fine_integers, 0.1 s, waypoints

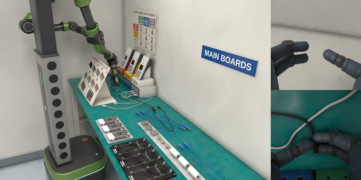R 407 -21 802, 0 0 -100, 12 99 0, 4, tips 0 -13 128, 12 6 130, -12 10 130. L 393 231 1264, 98 3 19, 19 0 -98, 23, tips 0 20 130, 12 -20 130, -12 -19 130. Base. Camera -487 -1773 1557, 49 78 -38, 85 -53 0
40743,-2080,80198,-1898,-31357,-25,359,0,-1267,12804,1152,564,13031,-1151,1042,13005,39269,23134,126422,-10852,10472,-12666,2284,0,2047,12958,1152,-1957,13038,-1151,-1938,13025,0,0,0

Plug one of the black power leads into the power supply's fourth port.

40748,-2099,80103,-1880,-31355,-49,256,0,-1366,12804,1152,365,12931,-1152,936,13010,39321,23113,126410,-10758,10547,-12683,2255,0,1992,12803,1152,-1961,13031,-1151,-1939,13017,-12,-42,-2
